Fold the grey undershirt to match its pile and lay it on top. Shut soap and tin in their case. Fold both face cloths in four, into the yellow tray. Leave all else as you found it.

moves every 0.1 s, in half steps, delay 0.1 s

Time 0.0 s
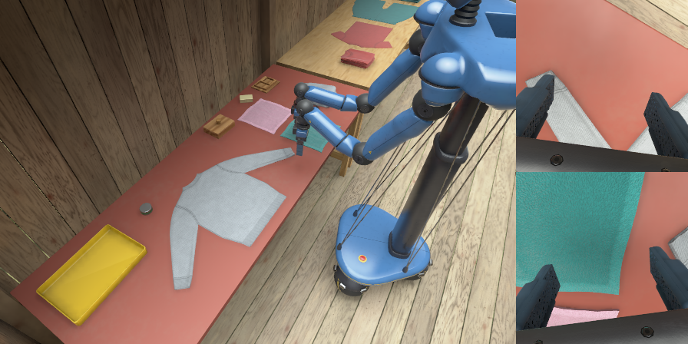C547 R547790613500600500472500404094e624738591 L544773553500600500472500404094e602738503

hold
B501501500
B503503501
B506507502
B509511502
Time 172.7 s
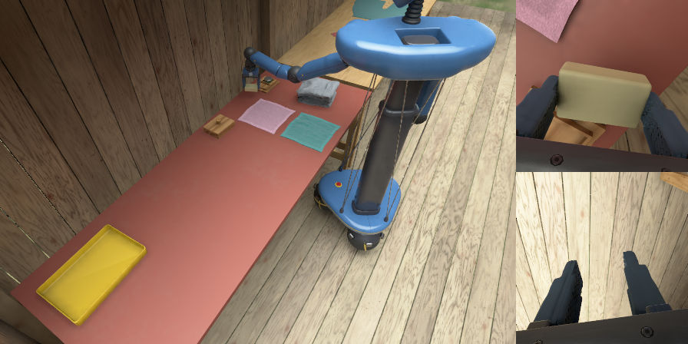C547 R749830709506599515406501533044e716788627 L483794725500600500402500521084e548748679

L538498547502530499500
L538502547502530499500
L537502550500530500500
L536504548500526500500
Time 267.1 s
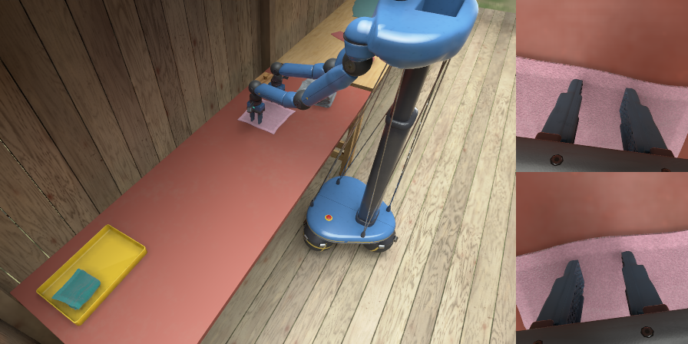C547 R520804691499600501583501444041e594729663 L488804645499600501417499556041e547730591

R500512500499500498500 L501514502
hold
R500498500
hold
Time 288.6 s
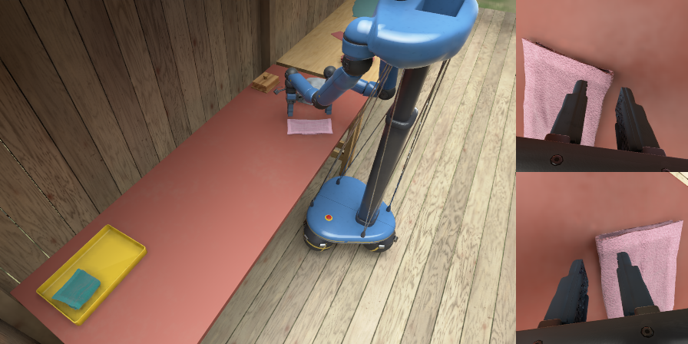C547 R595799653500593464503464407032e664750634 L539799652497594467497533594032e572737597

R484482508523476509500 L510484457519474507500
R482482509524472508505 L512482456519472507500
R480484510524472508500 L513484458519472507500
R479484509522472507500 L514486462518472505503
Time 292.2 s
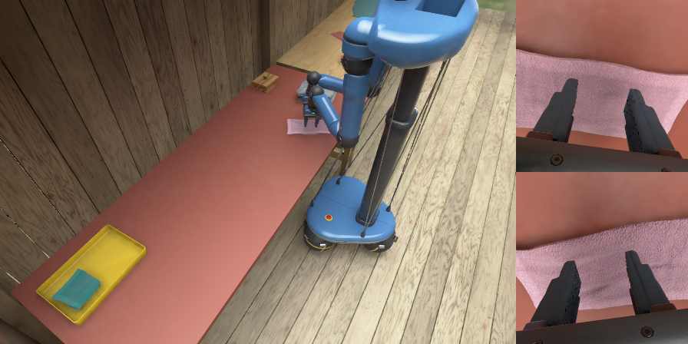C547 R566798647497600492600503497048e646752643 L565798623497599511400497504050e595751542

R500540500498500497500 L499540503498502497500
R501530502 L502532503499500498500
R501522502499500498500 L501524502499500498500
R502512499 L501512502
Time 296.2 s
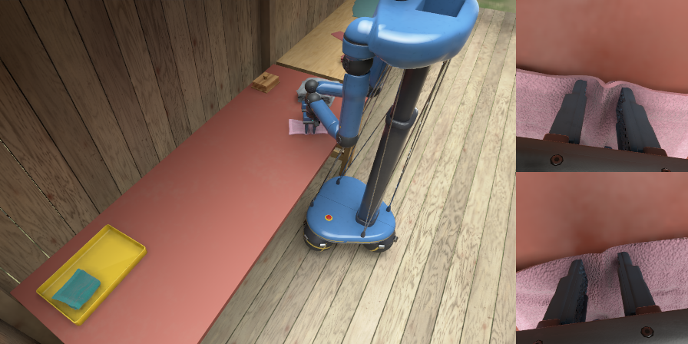C547 R566809646500600491600500496033e646752643 L565809624500600509400500505033e594751544

hold
L500506500
hold
R503506501499500498494 L499506498499500498494
hold
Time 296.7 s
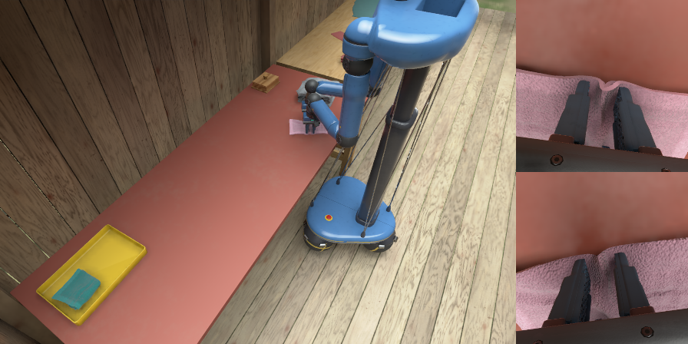C547 R566809646500600491600500496027e646752643 L565809624500600509400499505028e594751544

R500508500
L500506500498500501500
R500508500502500499493 L500506500498500501493
hold
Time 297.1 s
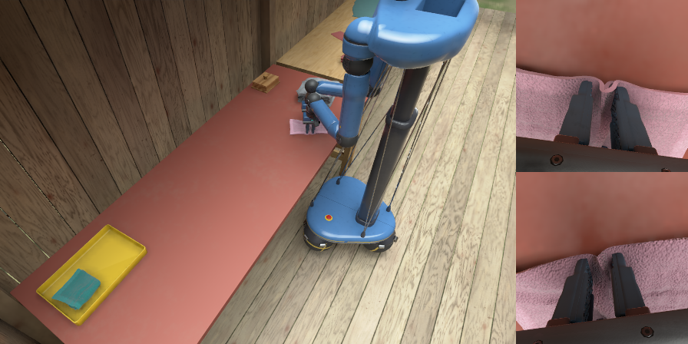C547 R566809646500600491600500496023e646752643 L565809624500600509400500505023e594751544

hold
hold
R501506502500500500492 L499506498500500500493
hold
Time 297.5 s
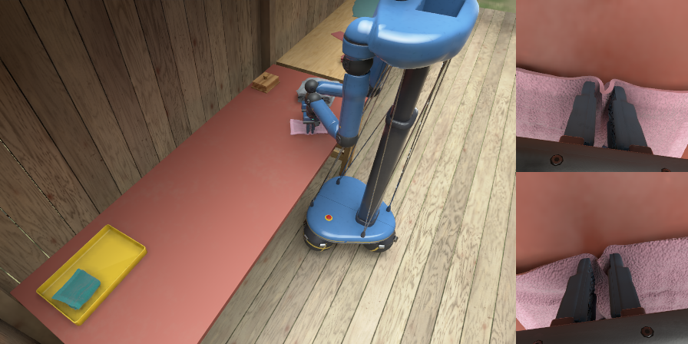C547 R566809646500600491600500496014e645752643 L565809624500600509400499505013e594751544

R503508501
hold
R501508502499500498493 L499506498499500498494
hold
hold
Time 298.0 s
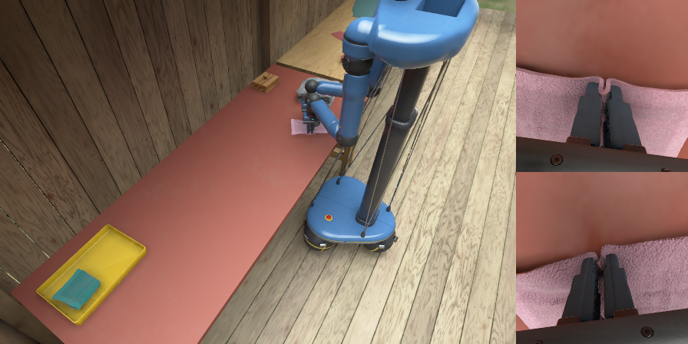C547 R566809646500600491600500496011e646752643 L565809624500600509400500505010e594751544

hold
R501508502500500500494 L499508498500500500495
hold
L501506497
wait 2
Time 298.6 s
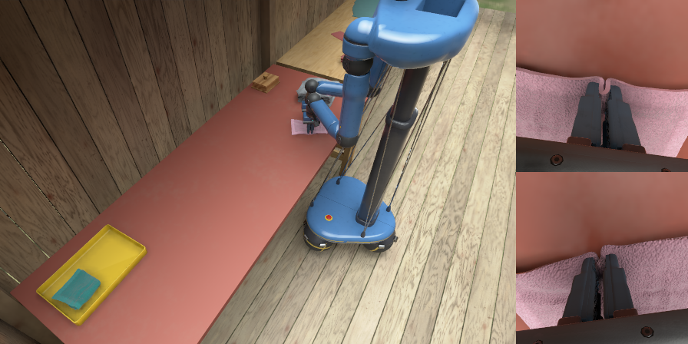C547 R566809646500600491600500496010e646752643 L565809624500600510400500505010e594751544

hold
R501506502
hold
R501508502
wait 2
R501496502503500501500 L501496497498500501500
R501482502 L501482497
R501466502502500503500 L501466497499498503500
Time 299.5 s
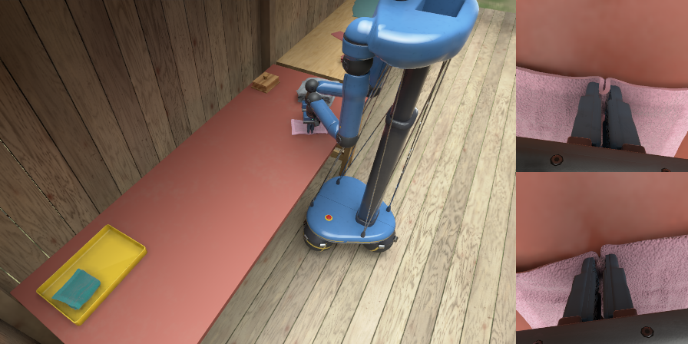C547 R566808646499600492600500496010e646752643 L565808624500600509400499505010e594751544

R501452502504500507500 L499454498502498506500
R499442503507500507500 L498444497503500508500
R498438504507500507500 L499438498504500507500
R494434506505502508500 L494436502505500508500
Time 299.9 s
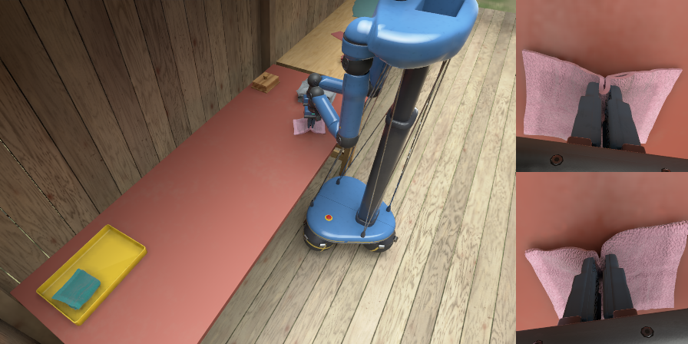C547 R566797647495600495600505496010e648752642 L565797624495599512400495504009e594751543

R490436507505502508500 L489436505504500509500
R487442509508502509500 L485442507504502509500
R486452511508504509500 L482452509505502511500
R480462513507506510500 L477464512505504511500
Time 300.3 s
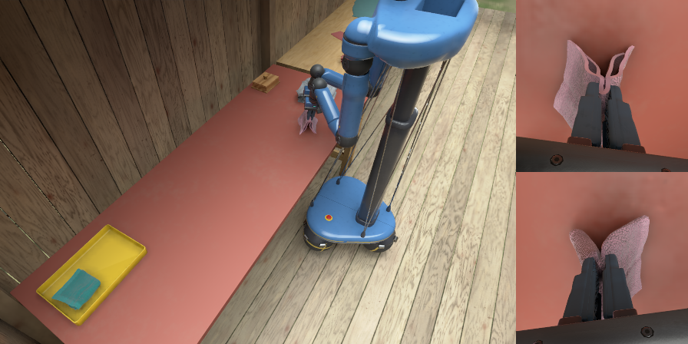C547 R564784648488599499599512495010e647752642 L563783625489598516401488504009e594751544

R473470517507506510500 L470470517505506511500
R465474523505508511500 L459474522505506511500
R456476528505510511500 L451476527505508511500
R451480532505510511500 L443480530503510512500
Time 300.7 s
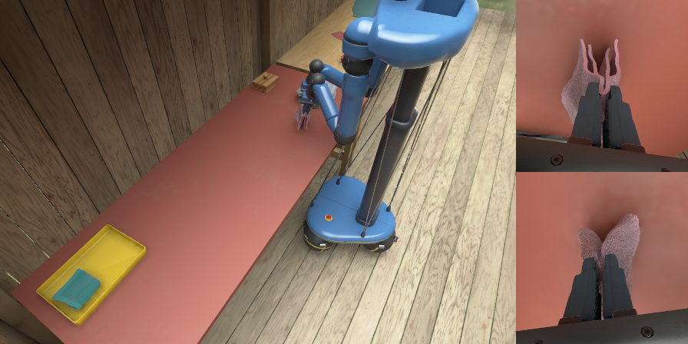C547 R558777652480598504597520490009e643751643 L555777629482596520402480508009e592752548

R448482534505510511500 L438482533503510512500
R450486533505512511500 L438484533502510511500
R450488533503512512500 L438488533502512511500
R451490532502512511500 L442490533503510512500
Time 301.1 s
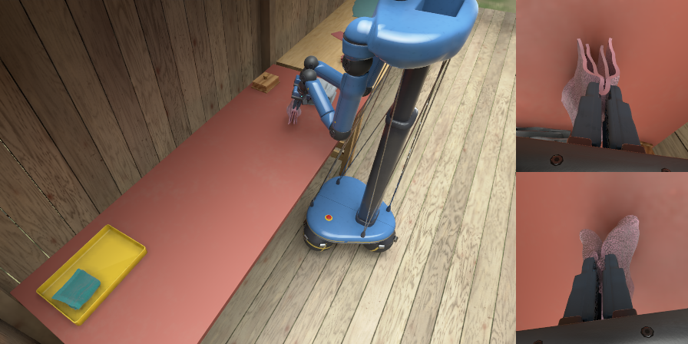C547 R546773659473596508594528483009e635750644 L542773637477594524405473515009e589751557

R453490531504510509500 L444492532502510511500
R455492529504510509500 L445492529502510511500
R455494529502510511500 L446494530502510511500
R455494529501510509500 L448494529499510510500
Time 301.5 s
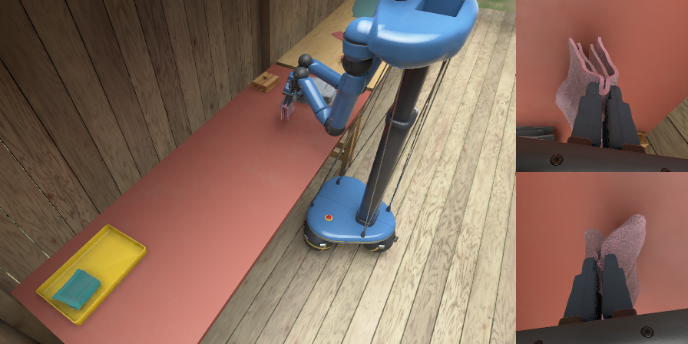C547 R536771665467594512591535476009e628749646 L530772644472592528409466521009e584751564

R456494528501510509500 L448494529499508510500
R455494529501512509500 L446496530501508509500
R454496528501510509500 L446496530501510509500
R455496527501510509500 L445496529501510509500
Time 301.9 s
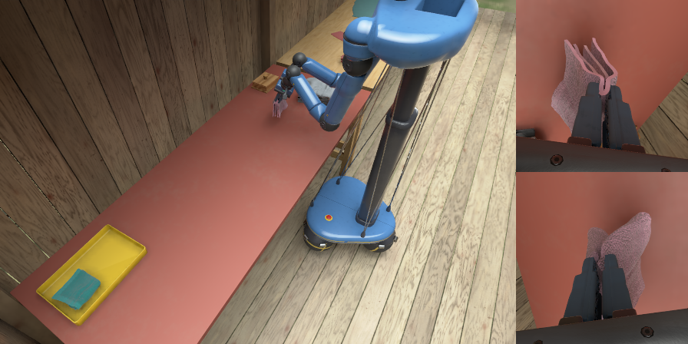C547 R526770672462591515586540470009e621747648 L518771650468590530412460527009e579749571

R455496527501510509500 L446496530499508510500
R454498528501510509500 L446498530499508510500
R455498529501510509500 L446498530501508509500
R455498529501508509500 L447498532501508509500
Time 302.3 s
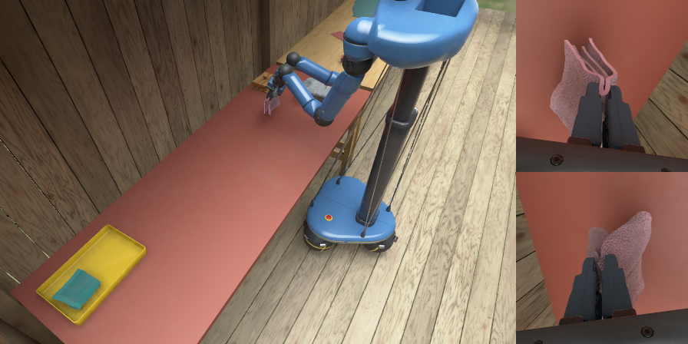C547 R515770678458589518581546464009e615744650 L506770657465588532417455533009e572746577

R455498529501508509500 L447498532501508509500
R454498528501510509500 L448498529501508509500
R454498528501510509500 L448500529501508509500
R454498528501508509500 L446500530501508509500
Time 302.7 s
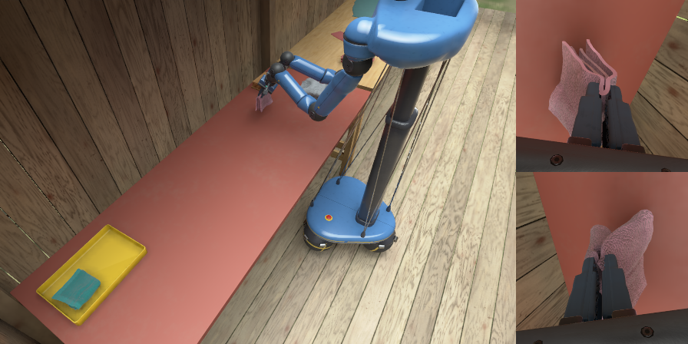C547 R505770684454586521576551459009e608741653 L494770664462586534422450537009e566742583

R454500528501508509500 L446498530501508509500
R454500528501508509500 L447498532501508509500
R454498528503508508500 L447500532501508509500
R454498528503508508500 L446500530501506509500
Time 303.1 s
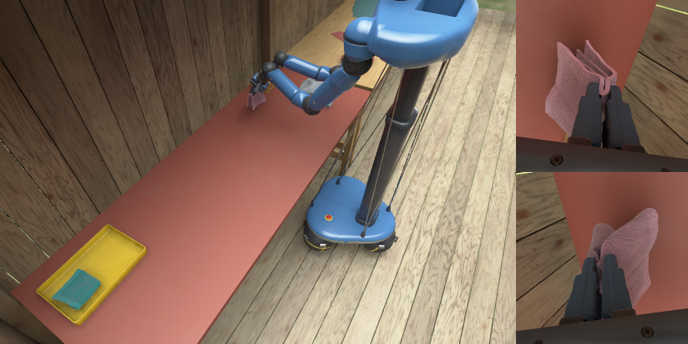C547 R495770690450583524570555455008e601736655 L482770671459583537427446541009e559737589

R454498528503508508500 L448498529503506508500
R457500526503508508500 L452498529503506508500
R460500523502506506500 L455500527503506508500
R469498518502504506500 L464500521502504506500
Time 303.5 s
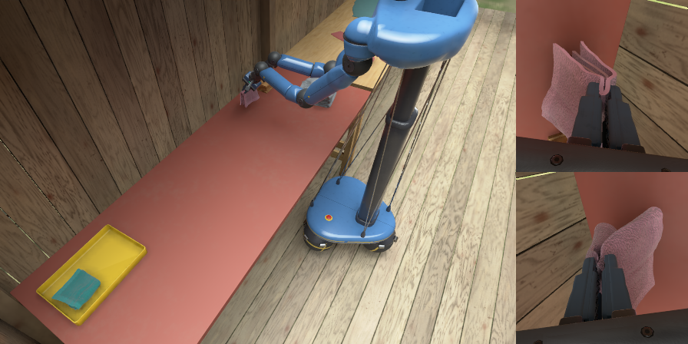C547 R484770696447580528565560453008e593730658 L471770677457581540432441544009e552731595

R478498514501504504500 L474498515502504506500
R490500507 L488498508
L497498502
R502498499
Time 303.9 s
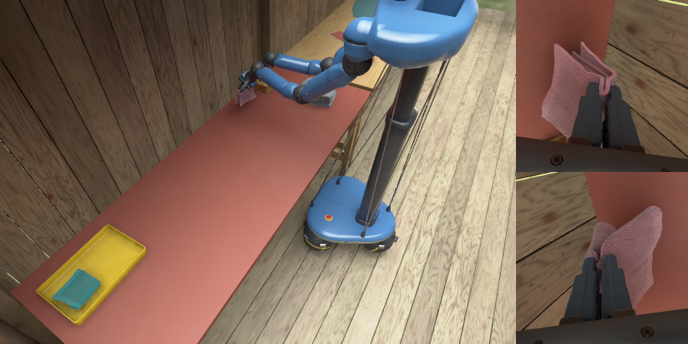C547 R480770699446579529563561452008e589726660 L467770680455579542434439545009e548727597

hold
hold
hold
hold
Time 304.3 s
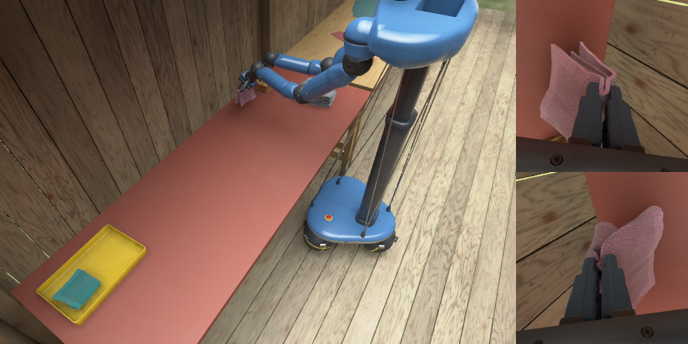C547 R480769698446579529563561452008e589726660 L467770680455579542434439544009e548726597

hold
hold
B500501500
B500505500
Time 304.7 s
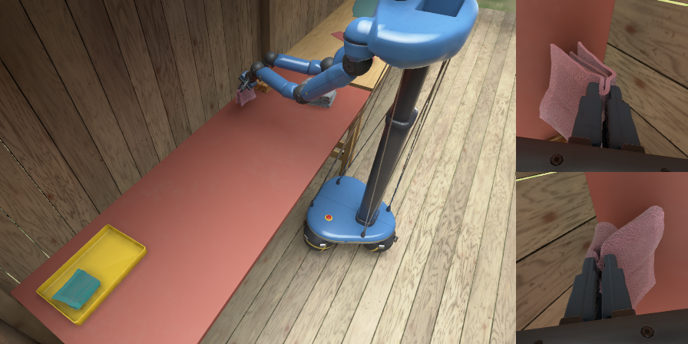C547 R480769698446579529563561452008e589726660 L467770680455579542434439544009e548726597

B500510500
B500515500
B500520500
B500525500
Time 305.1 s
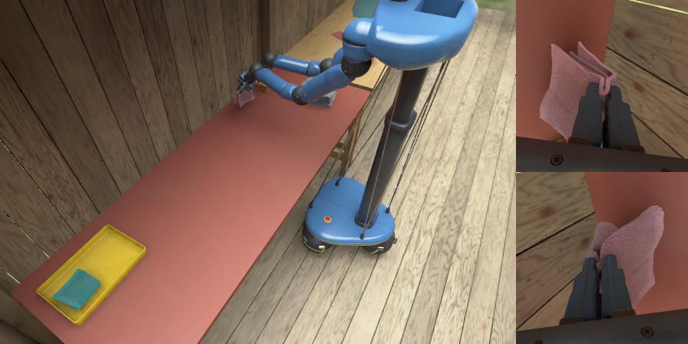C547 R478769695446579529563561452008e587726656 L464770676455579542434439545009e546726594

B499529500
B499533500
B499538500
B500541500
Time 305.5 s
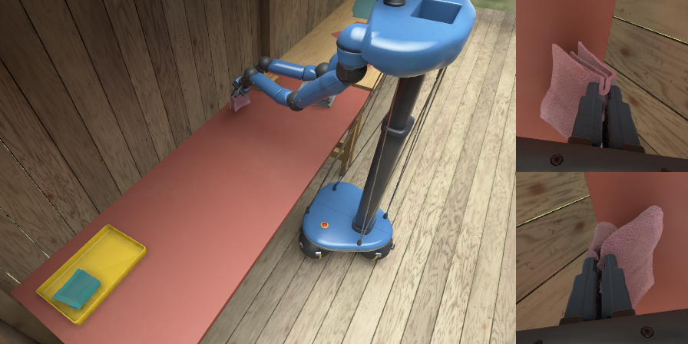C547 R470769683446579529563561452008e580726646 L457770665455579542434439545009e539726584

B500545500
B500548500
B499552500
B499555500
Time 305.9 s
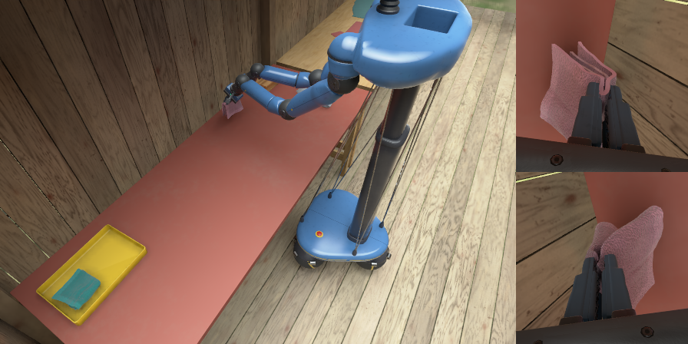C547 R459769666446579529563561452008e569726629 L446770647455579542434439545009e528726567

R502498499 B499557500
B500559500
B500562500
B499564500
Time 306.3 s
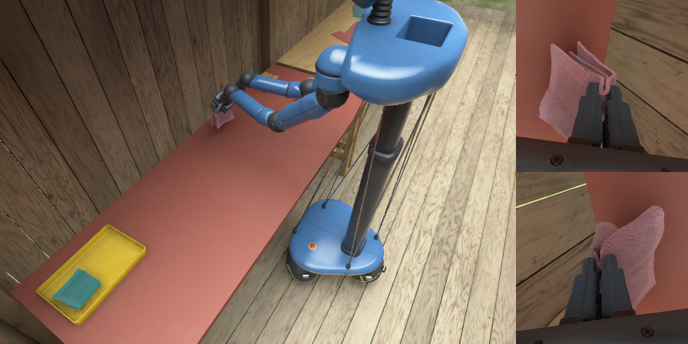C547 R446769644446579529563561452008e556726608 L432770625455579542434439544009e515726546

B499565500
B499565500
B499566500
B499567500
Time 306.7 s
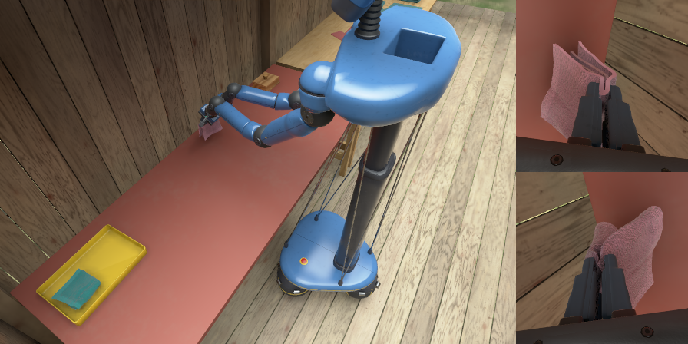C547 R430769619446579529563561452008e541726584 L416770601455579542434439544009e500726521

B500567500
B500567500
B499566500
B499565500
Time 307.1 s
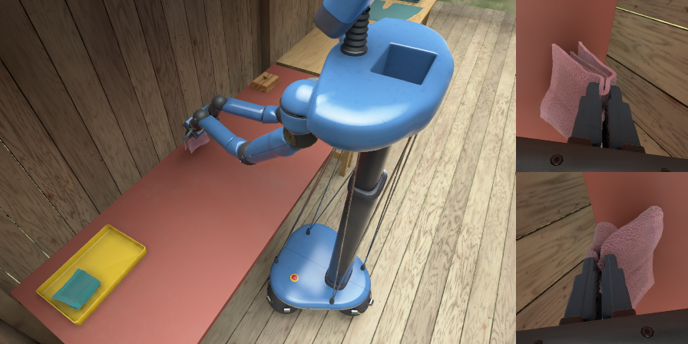C547 R414769594446579529563561452008e525726558 L400770576455579542434439544009e483726496

B499564500
B499562499
B499560499
B500558500
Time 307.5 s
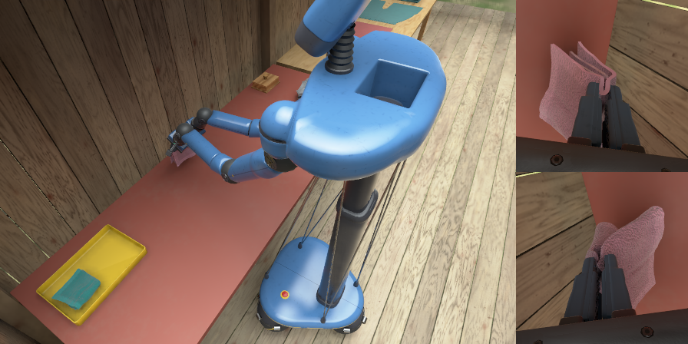C547 R399769571446579529563561452008e510726534 L385770552455579542434439545009e468726472

B500555501
L500500500 B500552500
B499549500
B499545500
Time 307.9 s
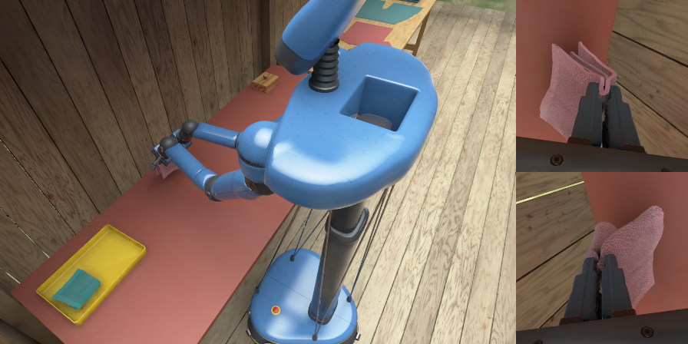C547 R386770550446579529563561452008e496726514 L372770532455579542434439544009e455727452

B499541500
B500538500
B500534500
B500530500
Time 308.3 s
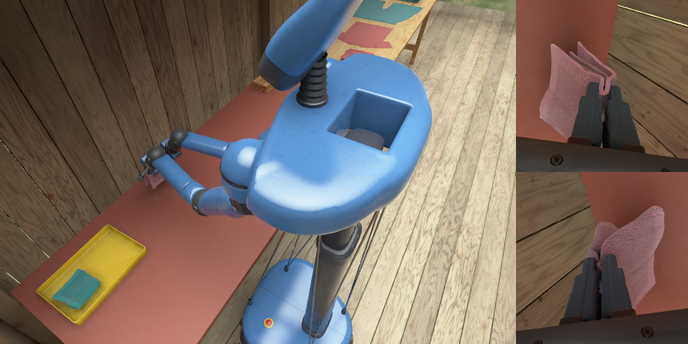C547 R376769535446579529563561452008e486726498 L363770517455579542434439544009e445727436

B500525500
B500520500
B499515500
B499511500
